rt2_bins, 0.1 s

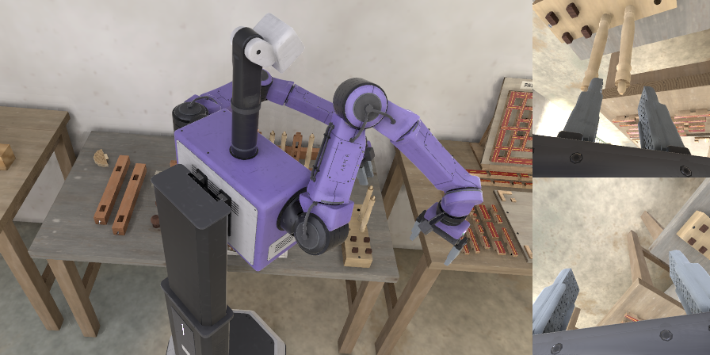R 353 -415 389, 0 0 -100, 0 100 0, 94. L 560 -76 259, 11 -45 -89, 97 24 -1, 38. Base. Camera -478 -581 1276, 52 49 -69, 73 -68 7

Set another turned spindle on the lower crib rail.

0 128 128 128 128 128 128 0 128 128 128 128 128 128 151 128 128 128
